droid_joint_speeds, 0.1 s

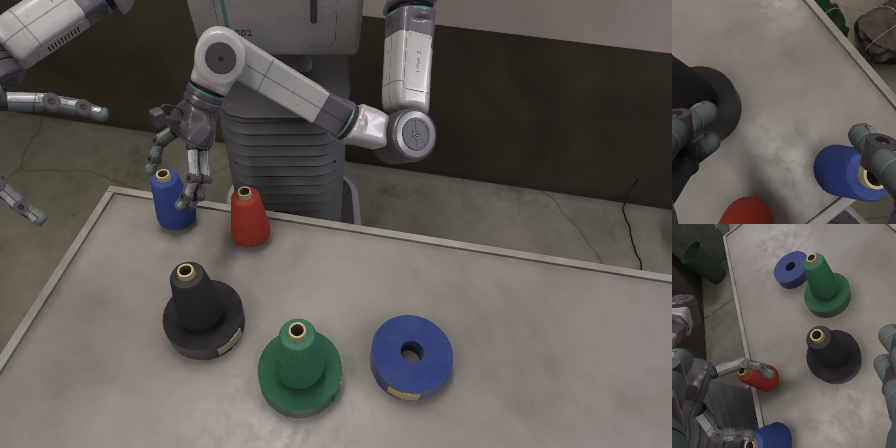R joints 70 50 -21 101 111 -94 87, 615 -244 387, 11 78 -62, 80 -43 -41, 126, tips 0 -75 146, 12 74 147, -12 74 147. L joints 60 3 -69 118 27 -94 130, 483 -181 208, 41 -45 -79, -75 -66 -1, 92, tips 0 55 146, 12 -54 147, -12 -54 146. Torso joints 182. Camera 1058 57 814, -62 6 -78, 5 100 3

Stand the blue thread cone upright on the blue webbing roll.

[-0.02, 0.00, 0.00, -0.01, 0.00, 0.01, -0.01, 0.00, 0.000, 0.000, 0.000, 0.000, 0.000, 0.000, 0.000, 0.000, 0.000, -0.09, -0.15, -0.31, 0.15, -0.07, -0.13, 0.13, 0.27, 0.000, 0.000, 0.000, 0.000, 0.000, 0.000, 0.000, 0.000, 0.000, 0.005]
